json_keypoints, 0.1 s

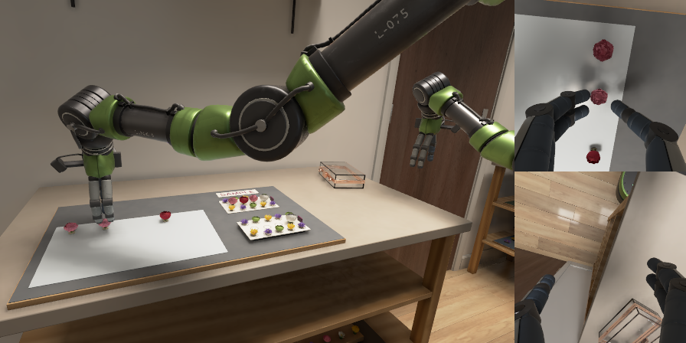R 559 -246 124, -1 0 -100, -42 91 0, 123, tips 0 -71 145, 12 70 146, -12 70 146. L 547 698 53, -1 0 -100, 100 4 -1, 28, tips 0 23 145, 12 -22 147, -12 -22 146. Base. Camera -140 607 337, 90 -35 -28, -35 -94 4
{"right": {"points": [559.5, -246.4, 243.8, 588.9, -311.4, 123.6, 528.8, -181.3, 124.0], "thumb": [0.0, -70.8, 145.4], "index": [11.5, 69.7, 146.5], "middle": [-11.5, 69.7, 146.5]}, "left": {"points": [547.2, 698.7, 173.3, 570.3, 699.2, 53.2, 522.8, 697.6, 53.5], "thumb": [0.0, 22.9, 145.2], "index": [11.5, -21.8, 146.9], "middle": [-11.5, -21.9, 146.4]}, "base": [0.0, 0.0, 0.000]}

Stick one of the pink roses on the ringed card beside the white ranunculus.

{"right": {"points": [559.6, -246.7, 243.6, 589.3, -311.9, 123.4, 528.7, -181.0, 123.9], "thumb": [0.0, -71.0, 145.3], "index": [11.5, 70.4, 146.7], "middle": [-11.5, 70.4, 146.7]}, "left": {"points": [546.0, 700.7, 159.4, 569.2, 701.3, 39.3, 521.6, 699.4, 39.5], "thumb": [0.0, 22.8, 145.1], "index": [11.5, -21.6, 147.1], "middle": [-11.5, -21.5, 146.3]}}
